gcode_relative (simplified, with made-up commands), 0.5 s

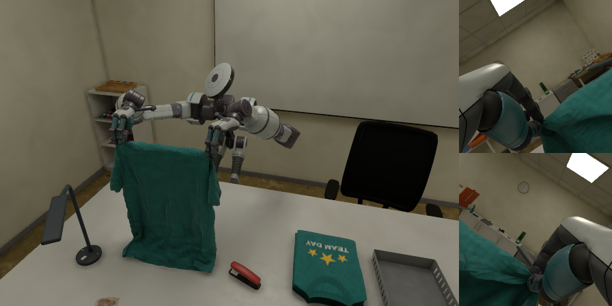R 1024 -164 530, 61 10 -79, 78 13 62, 0, tips 22 53 151, 27 72 155, 6 65 153. L 1022 232 530, 61 -9 -79, -78 12 -61, 0, tips 21 -56 150, 29 -71 155, 6 -61 152. Base. Camera 1900 529 1051, -85 -22 -49, -26 97 1

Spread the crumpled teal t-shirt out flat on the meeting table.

T1 G91 G1 X-0.1 Y0.1 Z-0.3 A0.1 B0.3 C-0.1 S0.0
